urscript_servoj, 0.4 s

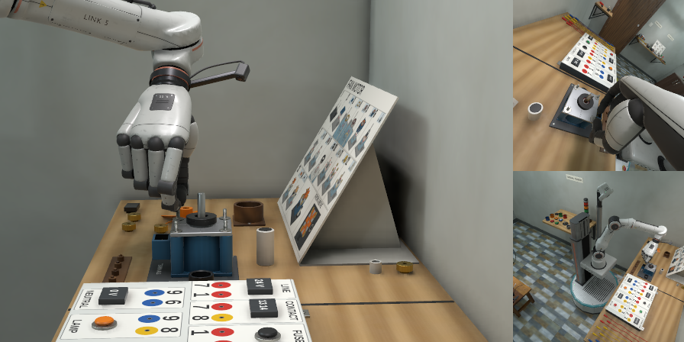R joints -36 14 91 -71 123 90, 503 174 93, 1 0 -100, -9 -100 0, 5, tips 24 47 154, 25 85 157, 9 62 95, -14 59 84, -31 57 76. Torso joints 302. Base. Camera 672 -1045 390, -4 98 -19, 100 4 0
servoj([-0.6212, 0.2452, 1.5952, -1.2315, 2.1519, 1.5697])
rq_move(246)
set_thumb([0.024, 0.047, 0.154])
set_index([0.025, 0.085, 0.157])
set_middle([0.009, 0.062, 0.095])
set_ring([-0.014, 0.059, 0.084])
set_little([-0.031, 0.057, 0.076])
set_torso([0.302])
set_base([0.000, 0.000, 0.0000])

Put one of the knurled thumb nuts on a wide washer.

servoj([-0.7255, 0.2765, 1.5083, -1.2925, 2.2606, 1.4983])
rq_move(230)
set_thumb([0.024, 0.042, 0.155])
set_index([0.024, 0.092, 0.157])
set_middle([0.009, 0.061, 0.104])
set_ring([-0.014, 0.056, 0.090])
set_little([-0.030, 0.054, 0.082])
set_base([0.000, 0.000, -0.0002])
